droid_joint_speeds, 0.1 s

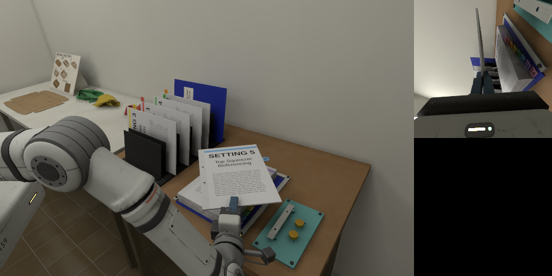R joints 19 76 71 89 91 123, 724 2 111, 31 95 0, -1 0 -100, 4. Torso joints 583. Base. Camera 621 -510 609, 8 87 -49, 99 -14 -8

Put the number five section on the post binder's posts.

[-0.10, -0.28, 0.78, 0.53, -0.27, -0.63, 1.00, 0.000, 0.000, 0.000, 0.00]
